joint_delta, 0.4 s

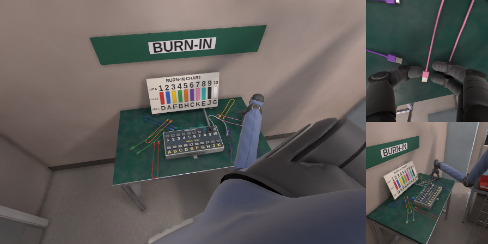R joints 10 15 54 82 5 -98 -17, 474 -848 3, 2 -2 -100, 72 -69 3, 20, tips 0 -22 158, 15 21 160, -15 20 160. Torso joints 941. Base. Head -35 50. Camera 117 -53 952, 52 -36 -77, -57 -82 0

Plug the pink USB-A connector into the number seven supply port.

R500502499497497498497485t500507500i500491500m500491500 B500500500 E501500
